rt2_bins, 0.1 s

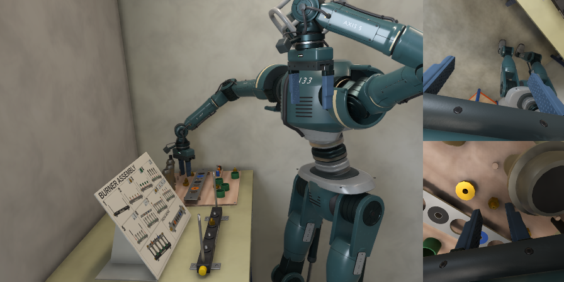R 323 -618 47, 0 0 -100, 35 -94 0, 35. L 289 308 475, 1 0 -100, 0 -100 0, 110. Base. Camera 842 1045 615, -36 -90 -24, -92 39 -8

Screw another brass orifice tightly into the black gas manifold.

0 128 128 121 128 128 128 173 128 128 128 128 128 128 0 128 128 128
